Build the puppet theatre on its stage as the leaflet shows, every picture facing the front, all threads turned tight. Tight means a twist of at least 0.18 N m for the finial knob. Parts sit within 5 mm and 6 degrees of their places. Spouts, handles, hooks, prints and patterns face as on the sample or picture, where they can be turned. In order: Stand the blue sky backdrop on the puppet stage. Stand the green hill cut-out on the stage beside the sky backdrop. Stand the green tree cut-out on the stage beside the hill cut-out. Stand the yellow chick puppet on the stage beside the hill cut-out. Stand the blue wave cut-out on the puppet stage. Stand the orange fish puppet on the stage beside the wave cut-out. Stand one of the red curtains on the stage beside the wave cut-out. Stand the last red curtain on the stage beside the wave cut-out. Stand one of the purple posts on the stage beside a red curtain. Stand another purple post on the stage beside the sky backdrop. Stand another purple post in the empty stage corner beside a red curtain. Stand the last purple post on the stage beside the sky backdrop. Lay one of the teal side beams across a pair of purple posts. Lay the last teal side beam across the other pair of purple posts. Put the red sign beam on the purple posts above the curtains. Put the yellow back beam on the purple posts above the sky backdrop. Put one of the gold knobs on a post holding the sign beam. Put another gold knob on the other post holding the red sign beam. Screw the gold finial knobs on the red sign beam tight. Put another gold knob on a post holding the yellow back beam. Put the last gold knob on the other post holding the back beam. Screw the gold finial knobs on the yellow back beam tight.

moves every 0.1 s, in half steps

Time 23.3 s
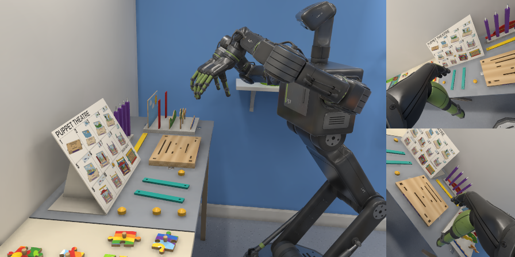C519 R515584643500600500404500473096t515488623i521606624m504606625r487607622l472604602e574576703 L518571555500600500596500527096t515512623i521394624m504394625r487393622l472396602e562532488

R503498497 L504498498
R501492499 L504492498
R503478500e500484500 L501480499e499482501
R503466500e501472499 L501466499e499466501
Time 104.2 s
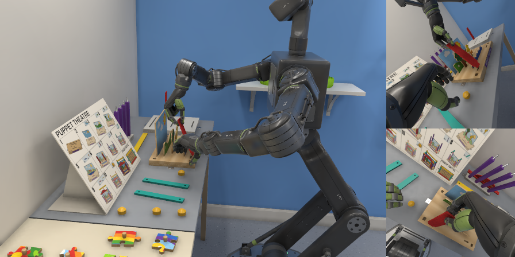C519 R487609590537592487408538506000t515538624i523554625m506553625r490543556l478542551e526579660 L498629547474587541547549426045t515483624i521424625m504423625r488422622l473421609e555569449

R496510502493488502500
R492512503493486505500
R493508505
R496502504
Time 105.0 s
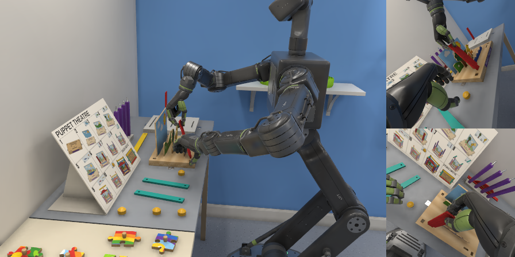C519 R489611590525596488403525500000t515538624i523554625m506552625r490543556l478542551e529581664 L498629547474587541547549426045t515483624i521424625m504423625r488422622l473421609e555569449

R540494490512502526500t500515495
R542496486512502526500
R540498485510502525500
R535502488510502522500
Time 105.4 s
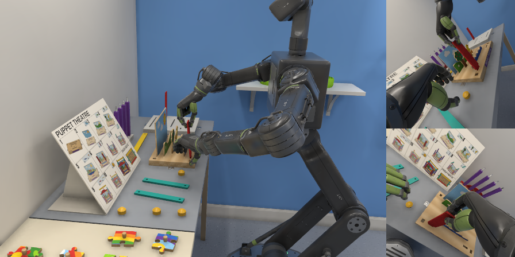C519 R496611587505600496400505503000t515538624i523554625m506553625r490543556l478542551e528581662 L498629547474587541547549426045t515483624i521424625m504423625r488422622l473421609e555569449

R529504491508500518500
R522504493504498511500
hold
hold
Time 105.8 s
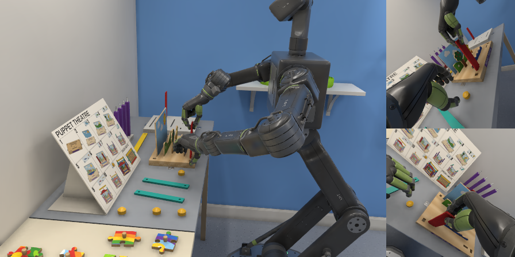C519 R499612586498600499400498502000t515538624i523554625m506553625r490543556l478542551e528583660 L498629547474587541547549426045t515483624i521424625m504423625r488422622l473421609e554569449

hold
hold
hold
R502498504
hold
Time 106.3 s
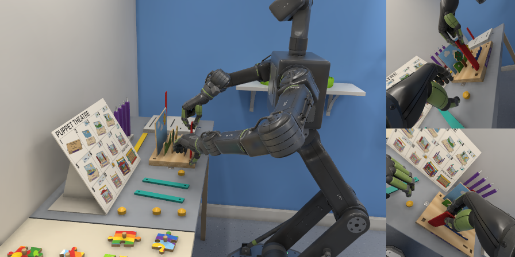C519 R499612586498600499400498502000t515538624i523554625m506553625r490543556l478542551e528583661 L498629547474587541547549426045t515483624i521424625m504423625r488422622l473421609e554569449

hold
hold
R501500501t500507498i500497499m500495498
Rt500501500i500499500m500499500
R503500503t500498500i500502500m500502500
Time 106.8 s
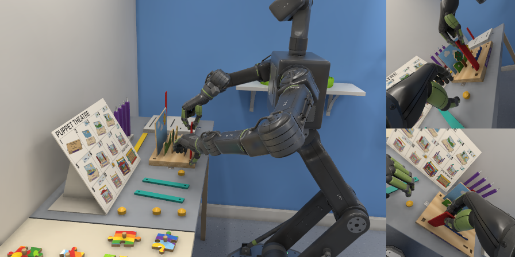C519 R499612586498600499400499502002t515537625i523554625m507553626r490543556l478542551e528583661 L498629547474587541547549426045t515483624i521424625m504423625r488422622l473421609e554569449

R503496503t500496500i500504500m500504500
R501480501t500490499i501511499m500513499r500499502l500499501e493482499
R502464504t500489499i500511500m500514499r500500504l501497503e487460502
R500460527500502500500t500493500m500510500r500499504l500499504e496450526
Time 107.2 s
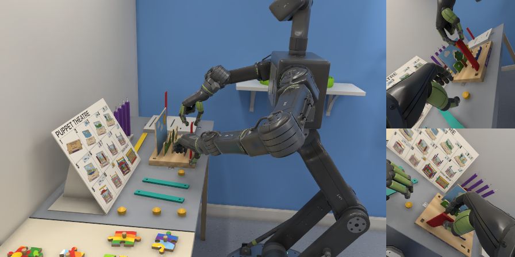C519 R499607587498600499400498502024t515527624i524565625m507566625r490542559l478540553e527578661 L498629547474587541547549426045t515483624i521424625m504423625r488422622l473421609e555569449

R499464555m500503500r500497504l500499503e514462550
R495476587r500498504l500501504e540480578
R494490609r500498504l501499504e564490599
R495498618501502499500r500500502l501499504e577490603
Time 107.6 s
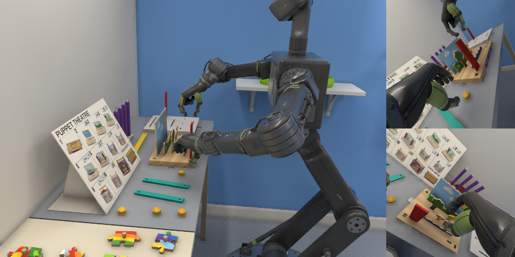C519 R497603607498600499400499504026t515526624i523567625m507567625r490540564l478540558e535573678 L498629547474587541547549426045t515483624i521424625m504423625r488422622l473421609e554569449

R493498619r500500502
R493496617500502500500
R493496617r500501502
R492498618500502500500
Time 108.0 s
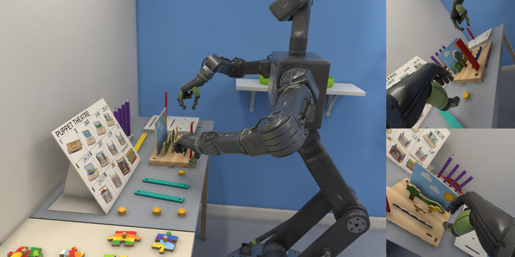C519 R495603633499600499400499505026t515526624i523567625m507567625r490540566l479539559e556570697 L498629547474587541547549426045t515483624i521424625m504423625r488422622l473421609e555569449

R490498617
R489498615500502500500
R484496614
R476496615
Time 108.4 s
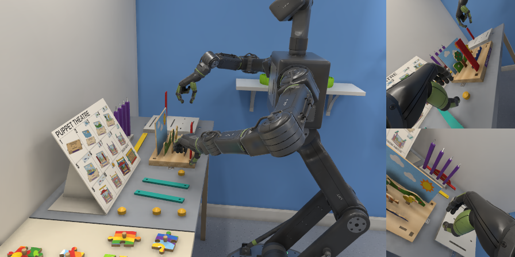C519 R492603659499600499400499506026t515526624i523567625m507567625r490541566l479539559e575565706 L498629547474587541547549426045t515483624i521424625m504423625r488422622l473421609e554569449

R470496612501502501500
R463498611
R456498608501502499500
R453496608
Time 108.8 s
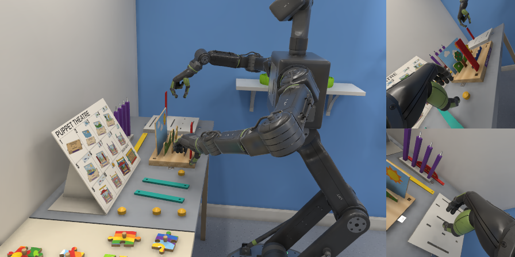C519 R483603684501600500400501507026t515526624i523567625m507567625r490541566l479539559e580563707 L498629547474587541547549426045t515483624i521424625m504423625r488422622l473421609e554569449

R453496605501502501500
R456496605
R456496605501502501500
R454496606
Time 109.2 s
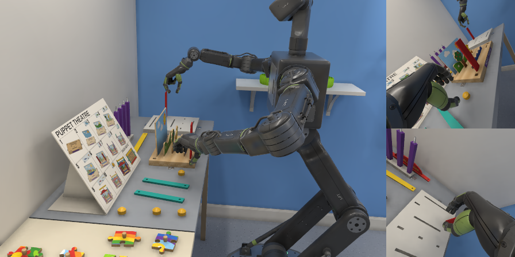C519 R472603708500600500400500509026t515526624i523567625m507567625r490541566l479539559e573565705 L498629548474587541547549426045t515483624i521424625m504423625r488422622l473421609e554569449

R453498605501502501500e438498477
R456500595
R463504582503502500500
R478522552503502500500
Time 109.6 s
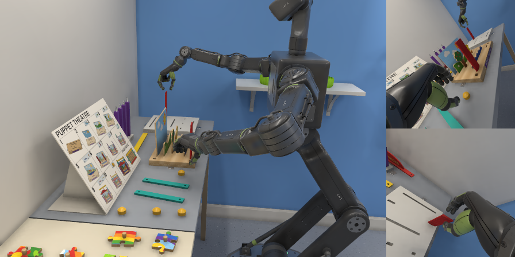C519 R463605728501600499400501510026t515526624i523567625m507567625r490541566l479539559e558564699 L497629548474587541547549426045t515483624i521424625m504423625r488422622l473421609e555569449

R490542523
R498546506
R501536499
R503520497
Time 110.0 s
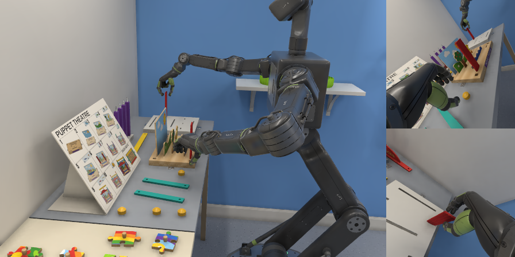C519 R463614730501600500401501510026t515526624i523567625m507567625r490541566l479539559e554567696 L498629548474587541547549426045t515483624i521424625m504423625r488422622l473421609e555569449

hold
hold
hold
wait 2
R501496496
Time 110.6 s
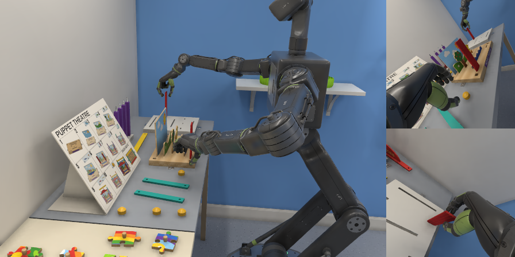C519 R463614730501600500401500510026t515526624i523567625m507567625r490541566l479539559e554568696 L498629547474587541547549426045t515483624i521424625m504423625r488422622l473421609e555569449

R502496494
hold
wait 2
Rt500505500i501496500m500495500
hold
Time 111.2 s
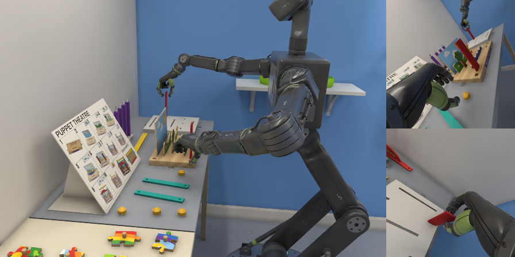C519 R463614729501600500401501510024t515527624i523566625m507566625r490541566l479539559e555568697 L498629548474587541547549426045t515483624i521424625m504423625r488422622l473421609e555569449

Rt500505500i500496500m500495500
Rt500504500i500495500m500495500
Rt500504500m500495500
Rt500504500i500495500m500495500
